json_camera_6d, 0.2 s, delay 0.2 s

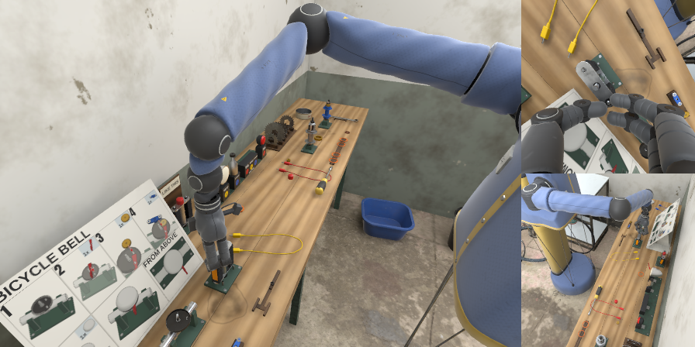R -126 226 806, -2 84 54, 44 49 -75, 1, tips 0 -13 160, 15 12 162, -15 9 160. Base. Camera 736, 2 -84 -54
{"arm": {"position": [-0.126, 0.226, 0.806], "rotation": [0.899, -0.222, 0.378, 0.438, 0.490, -0.754], "gripper": 0.001, "thumb": [0.000, -0.013, 0.160], "index": [0.015, 0.012, 0.162], "middle": [-0.015, 0.009, 0.160]}, "base": [0.000, 0.000, 0.000]}

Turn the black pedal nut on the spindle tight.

{"arm": {"position": [-0.127, 0.223, 0.807], "rotation": [0.985, -0.075, 0.153, 0.169, 0.530, -0.831], "gripper": 0.000, "thumb": [0.000, 0.003, 0.148], "index": [0.015, -0.002, 0.152], "middle": [-0.015, -0.002, 0.153]}, "base": [0.000, 0.000, 0.000]}
